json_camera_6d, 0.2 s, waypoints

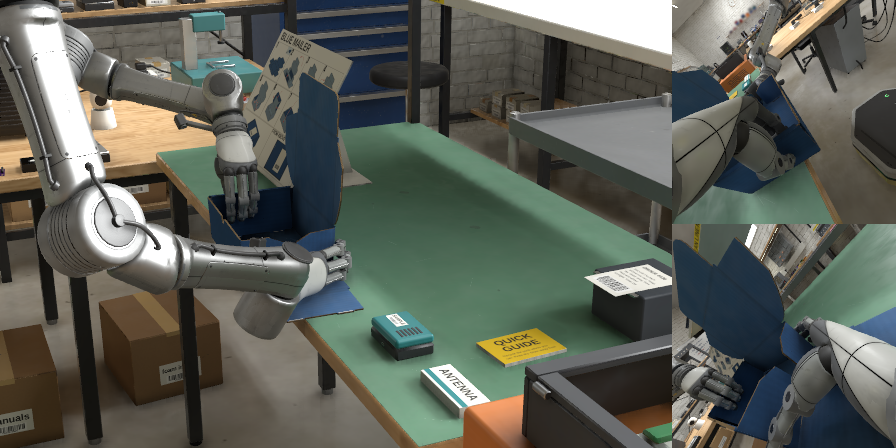R -85 46 1773, -39 -25 89, 92 -10 38, 104, tips 6 -39 114, 25 142 112, 6 143 112, -11 143 108. L -187 -21 1946, 4 97 26, -31 -23 92, 15, tips 16 -36 133, 26 -66 135, 7 -67 134, -11 -66 131. Base. Camera 1477, -2 -94 -35
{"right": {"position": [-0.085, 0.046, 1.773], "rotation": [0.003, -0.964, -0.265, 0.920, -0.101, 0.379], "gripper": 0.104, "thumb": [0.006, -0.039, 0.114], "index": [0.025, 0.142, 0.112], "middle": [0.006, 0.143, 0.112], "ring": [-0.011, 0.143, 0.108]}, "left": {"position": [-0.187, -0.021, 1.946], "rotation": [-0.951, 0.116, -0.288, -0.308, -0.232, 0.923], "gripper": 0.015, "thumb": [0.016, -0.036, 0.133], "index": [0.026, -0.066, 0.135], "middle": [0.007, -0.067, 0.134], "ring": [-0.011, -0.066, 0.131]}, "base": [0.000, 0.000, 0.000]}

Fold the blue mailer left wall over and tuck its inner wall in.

{"right": {"position": [-0.085, 0.047, 1.774], "rotation": [0.014, -0.959, -0.283, 0.922, -0.097, 0.375], "gripper": 0.104, "thumb": [0.006, -0.038, 0.116], "index": [0.025, 0.141, 0.112], "middle": [0.006, 0.143, 0.112], "ring": [-0.012, 0.143, 0.108]}, "left": {"position": [-0.188, -0.024, 1.946], "rotation": [-0.951, 0.117, -0.287, -0.300, -0.110, 0.948], "gripper": 0.000, "thumb": [0.013, -0.063, 0.121], "index": [0.022, -0.044, 0.126], "middle": [0.006, -0.059, 0.131], "ring": [-0.011, -0.061, 0.129]}, "base": [0.000, 0.000, 0.000]}
